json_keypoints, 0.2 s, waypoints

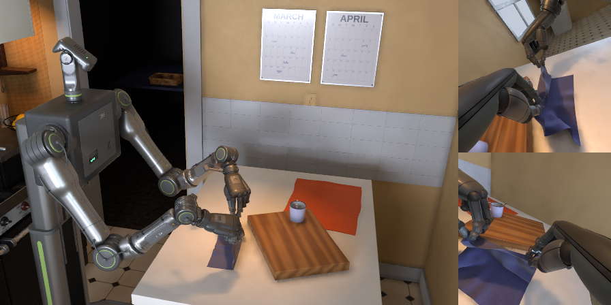R 714 -119 1041, 16 36 -92, 95 20 24, 0, tips 17 48 149, 30 59 149, 8 61 150, -12 51 66, -26 50 60. L 675 51 1040, 6 -13 -99, -57 81 -14, 0, tips 18 -48 147, 27 -67 148, 7 -66 149, -12 -51 67, -26 -50 60. Camera 1033 -1508 1992, -22 89 -39, 97 24 1
{"right": {"points": [695.1, -162.9, 1151.2, 704.6, -121.4, 1038.5, 723.5, -117.4, 1043.4], "thumb": [16.5, 47.7, 148.9], "index": [29.8, 59.2, 149.4], "middle": [8.3, 61.2, 150.1], "ring": [-11.9, 51.1, 66.4], "little": [-26.1, 49.6, 60.2]}, "left": {"points": [668.3, 67.2, 1158.6, 669.6, 59.4, 1038.5, 680.9, 43.1, 1041.3], "thumb": [18.2, -48.3, 146.8], "index": [27.5, -66.5, 148.0], "middle": [7.0, -65.7, 148.6], "ring": [-12.0, -51.3, 66.5], "little": [-26.3, -50.1, 60.4]}}

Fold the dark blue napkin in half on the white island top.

{"right": {"points": [724.5, -156.1, 1124.8, 733.6, -117.0, 1011.2, 752.6, -112.9, 1015.9], "thumb": [19.2, 65.6, 142.6], "index": [26.1, 49.9, 145.7], "middle": [7.0, 52.1, 145.5], "ring": [-12.2, 50.9, 66.9], "little": [-25.6, 49.4, 60.4]}, "left": {"points": [696.9, 70.2, 1133.8, 698.5, 66.1, 1013.5, 710.2, 50.1, 1015.8], "thumb": [19.2, -60.2, 142.6], "index": [26.7, -61.7, 146.5], "middle": [7.2, -60.0, 145.5], "ring": [-12.0, -51.3, 66.8], "little": [-25.5, -49.3, 60.5]}}
